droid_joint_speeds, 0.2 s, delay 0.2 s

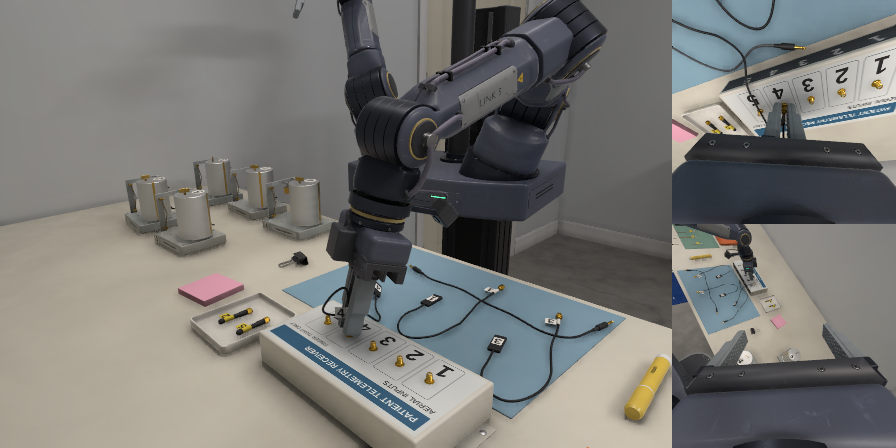R joints -20 -24 -8 106 0 52 121, 388 -204 471, 68 43 -59, 71 -58 40, 110. L joints 17 66 29 49 -43 59 -23, 698 233 59, 22 -15 -97, 55 84 0, 8. Torso joints 520. Camera 1085 553 346, -72 -62 -32, -65 76 -4

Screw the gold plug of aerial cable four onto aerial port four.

[0.00, 0.00, 0.00, 0.00, 0.00, 0.00, 0.00, 0.00, 0.00, -0.02, -0.02, 0.04, -0.01, -0.04, 0.03, 0.79, 0.000]
